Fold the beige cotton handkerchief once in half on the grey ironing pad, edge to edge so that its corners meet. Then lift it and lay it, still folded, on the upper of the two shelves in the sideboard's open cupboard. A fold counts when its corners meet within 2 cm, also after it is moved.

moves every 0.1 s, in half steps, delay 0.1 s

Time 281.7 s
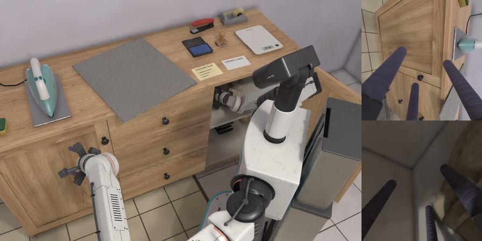C548 R548843624441528576581519556096e654761545 L411761437445561557457421544081e481734310

hold
R502496498
R502490496
R502482498
R500474498500500500507
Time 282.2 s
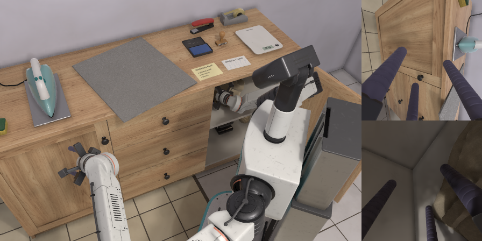C548 R548842623441529576581518556096e654760545 L410761438445561556457421544081e481734310

R499470488498502502500
R499468476496502506507
R501476474494502508500
R499486478496502506500
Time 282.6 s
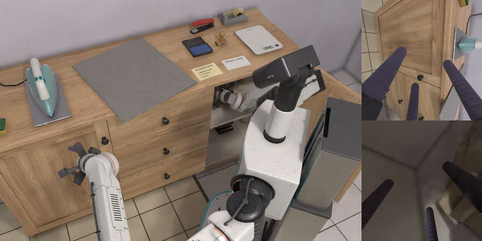C548 R548837622442529576581520555106e657757544 L411761438445561556457421544081e481734310

R497492488498502504500
hold
hold
R502498498
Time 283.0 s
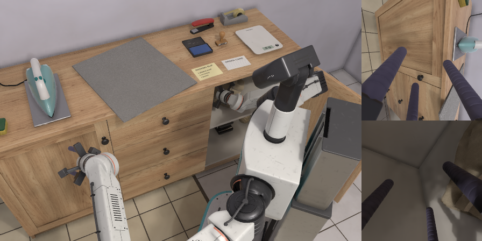C548 R547835618441529576581525553106e658757543 L410761437445561556457421544081e481734310

R504498498500500498500
R510494492504498494500
R515492483510494490503
R527490475515492483500
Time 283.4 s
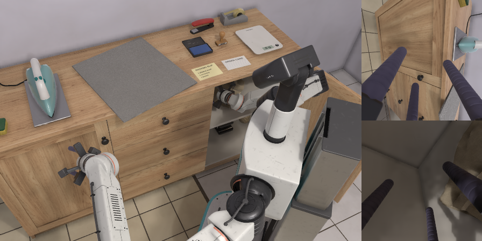C548 R549834617441529576581521555106e659756543 L410761438445561556457421544081e481734310

R535486468519490479505
R536484464521488477500
R538484462521488475500
R538486462521488475500
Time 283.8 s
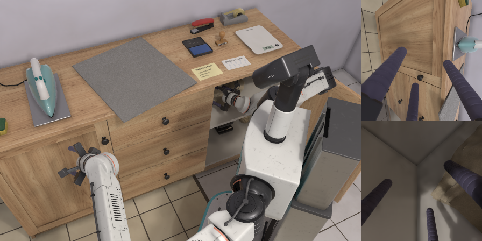C548 R556832609440529575578499563111e664749540 L411761438445561557457421544081e481734310

R540486464523488475505
R540488464523488475500
R540488462521488475500
R538490462521488475500
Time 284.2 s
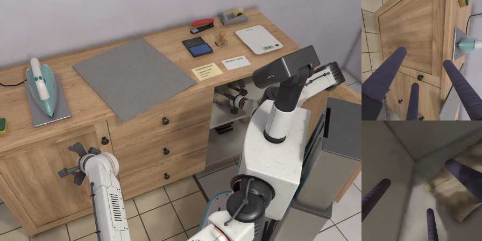C548 R565829601439529574569473567116e669741537 L411761437445561557457421544081e481734310

R538490464523488475500
R538492464523488475500
R540492462521488475500
R540494462521488477500
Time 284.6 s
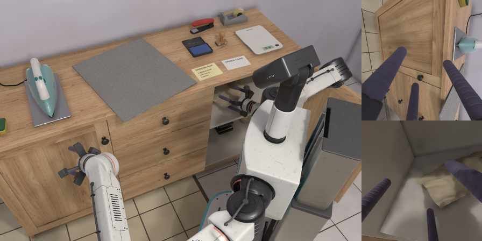C548 R574828593438530573554449567116e672733534 L411761437445561557457421544081e481734310

R538494462521488477500
R540494464521488475500
R540494464521488475500
R536496464521488477500
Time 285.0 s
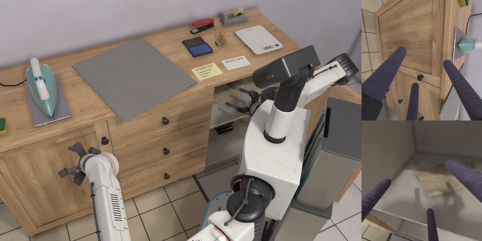C548 R583827584438531572536430561116e674726530 L411761437445561557457421544081e481734311

R533496468519490479500
R525496477513492483500
R517496483510494490500
R510498492
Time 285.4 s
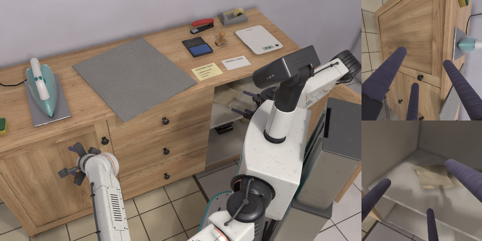C548 R589826578437531571521419554116e675720528 L411761437445561557457421544081e481734311

hold
R500498500
hold
hold
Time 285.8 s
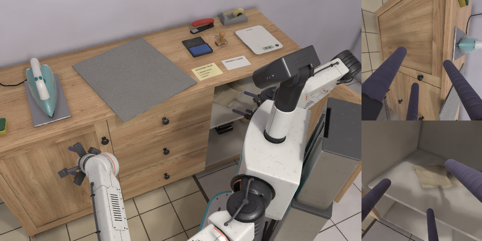C548 R589826578437531571520418553116e675720528 L411761437445561556457421544081e481734311

hold
hold
hold
hold
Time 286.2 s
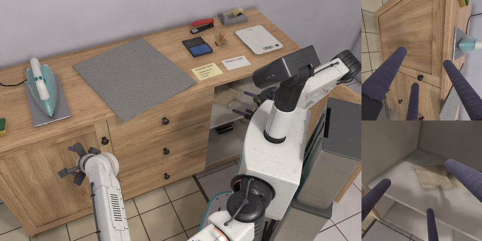C548 R589826578437531571520418553116e675720528 L411761437445561557457421544081e481734311

done
